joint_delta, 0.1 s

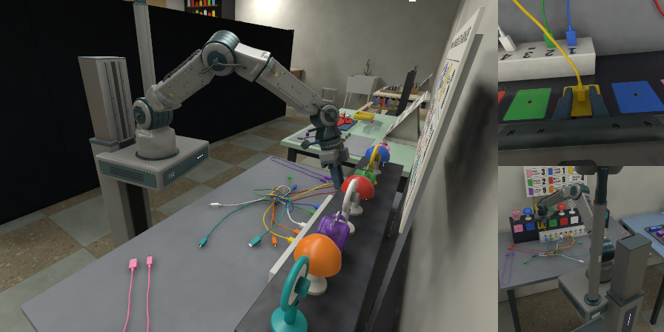R joints 13 51 30 79 -48 41 49, 749 38 140, 37 -9 -92, 21 98 -1, 25. Torso joints 544. Camera 729 -751 526, -32 85 -42, 93 37 4

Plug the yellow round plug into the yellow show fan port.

R501500502500502502498502
